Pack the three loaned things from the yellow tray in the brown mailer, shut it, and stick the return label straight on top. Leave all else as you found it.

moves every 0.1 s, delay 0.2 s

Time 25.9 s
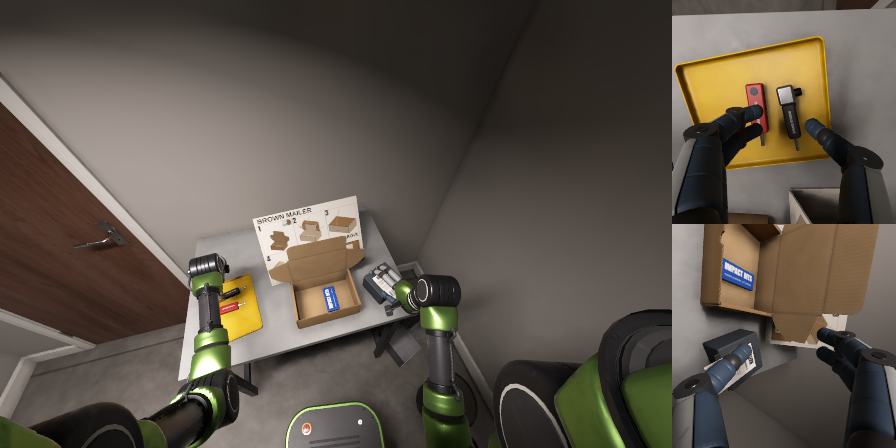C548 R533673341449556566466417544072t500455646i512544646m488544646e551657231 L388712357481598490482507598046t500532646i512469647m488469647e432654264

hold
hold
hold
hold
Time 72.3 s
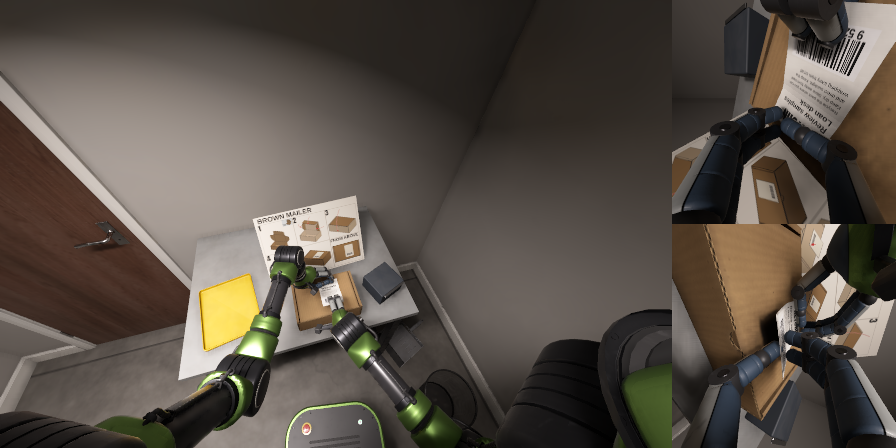C548 R496706340478553582486415551005t500488645i512511647m488510647e561657238 L490709364569568525445572458000t500505643i512490647m488490647e447652272

R501499499489500497500t500495500 Lt500512505
R501499498489500497500t500497500m500501500 Lt500513505
R501499497489500497500 L501504499t500514505
R501500497489500497500t500499500 Lt500515506
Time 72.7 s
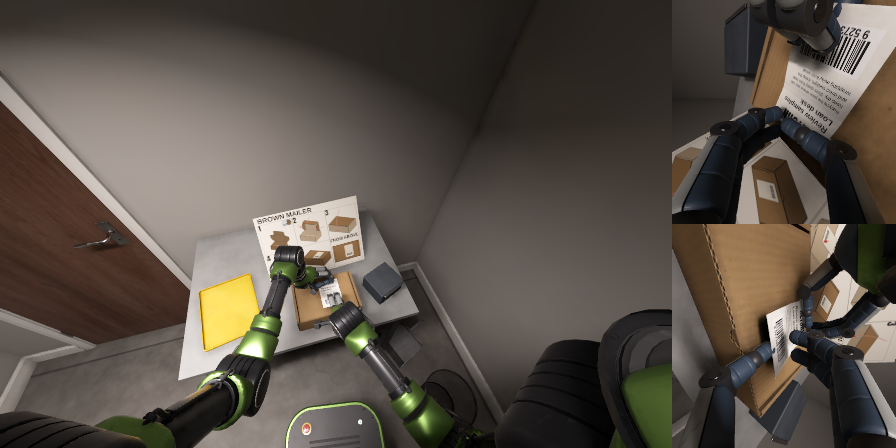C548 R496706340479563575483422561016t500481645i512514647m488514647e558658241 L490709363569568525445572458000t500505643i512490647m488490647e447652272

R501500497490500497500t500500499 Lt500516506
R501499497491500497500t500501500 Lt500517506
R501499497494500498500 Lt500518506
Lt500519506
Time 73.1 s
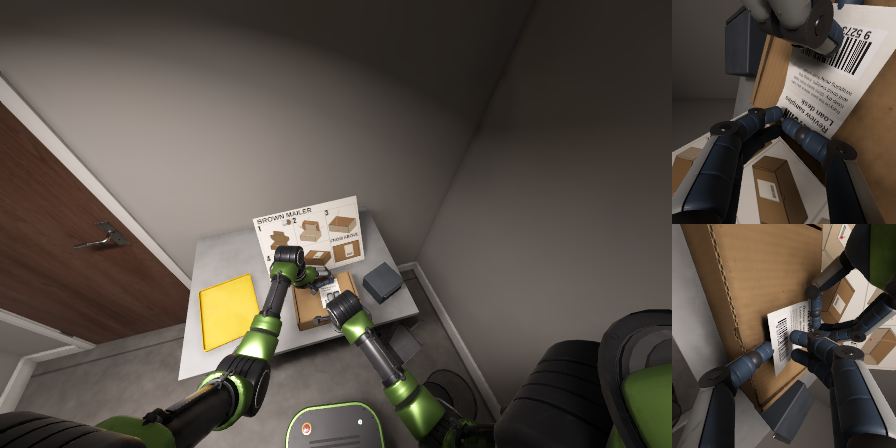C548 R496706340481571568481430569016t500482645i512515647m488515647e555658245 L490709363569568525445572458000t500506644i512490647m488490647e447652272

Lt500520506
Lt500521506
R501500498 Lt500521506
Lt500521506
Rt500501500 Lt500522506
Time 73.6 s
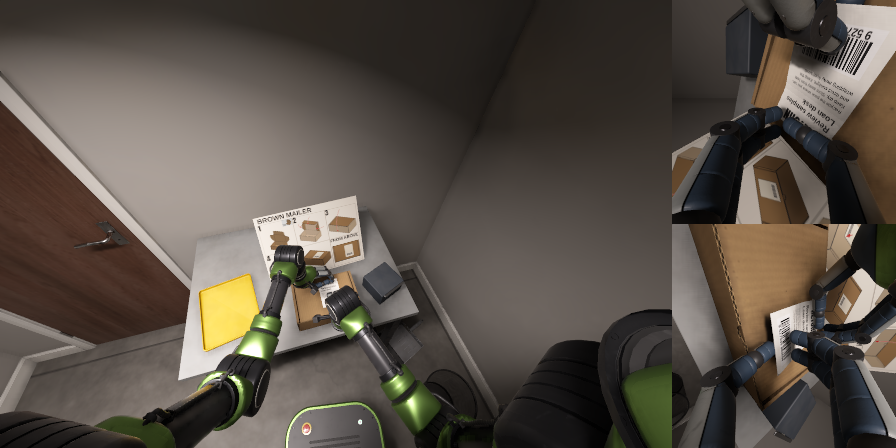C548 R496706340482574565480433571015t500483646i512515647m488515647e553658247 L490708364569568526445572458001t500508644i512490647m488490647e447652272

R501500498499500500500
R501500499498500500500 Lt500523506
R500500500497500499500 Lt500523506
R500500500497500499500 Lt500524506
R500500500497500499500
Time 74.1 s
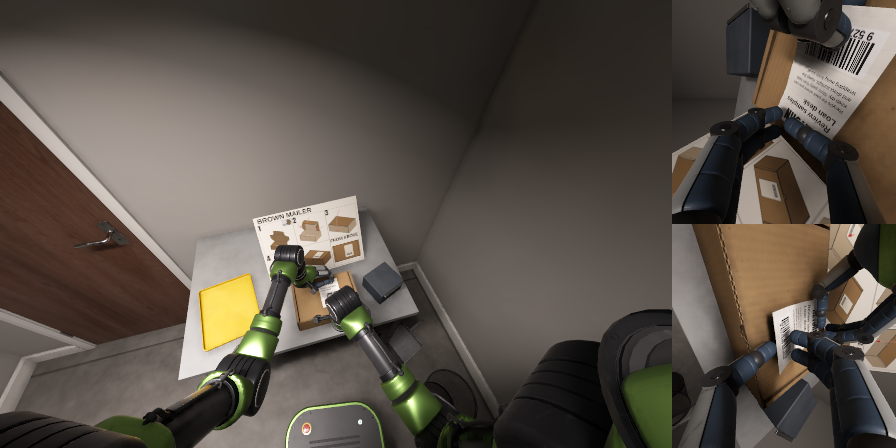C548 R496706340482575564480434572014t500483645i512515647m488515647e553658248 L490708364569568526445572458001t500509645i512490647m488490647e447652273

R500500499497500499500 Lt500524506
R500500499497500499500 Lt500525506
hold
R500500500498500500500
